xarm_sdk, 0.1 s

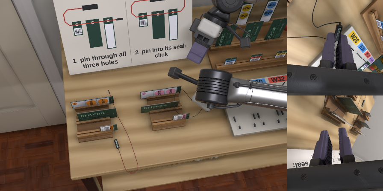R 299 -71 114, 44 58 -68, 35 59 73, 16. L 267 21 78, -16 -40 -90, -62 -67 41, 7. Base. Camera 475 443 884, -3 -46 -89, -100 4 2
right.set_servo_cartesian([298.9, -71.5, 114.4, 133.2, 3.2, 146.1])
right.set_gripper_position(142)
left.set_servo_cartesian([267.0, 21.2, 77.9, 155.6, -7.9, -39.1])
left.set_gripper_position(66)
base.move(0.0, 0.0, 0.0)

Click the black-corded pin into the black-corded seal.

right.set_servo_cartesian([308.1, -85.9, 113.7, 141.9, -3.1, 145.1])
left.set_servo_cartesian([265.7, 29.8, 71.4, 162.1, -7.5, -47.5])
left.set_gripper_position(3)
base.move(-0.2, -0.1, 0.0)
